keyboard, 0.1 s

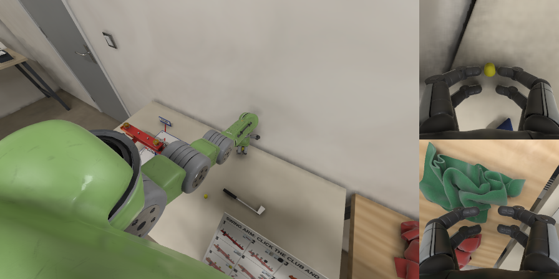R 651 657 -236, 0 100 0, -98 0 21, 28, tips 18 -22 130, 18 22 130, -18 22 130, -18 -22 130. L 188 798 533, -1 100 0, -5 0 -100, 24, tips 19 20 131, 18 -20 131, -18 -20 131, -18 20 131. Base. Camera 802, 0 79 61, 100 0 0

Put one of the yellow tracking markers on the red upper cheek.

L> x10 thumb 0 -2 0 index 0 2 0 middle 0 2 0 ring 0 -2 0
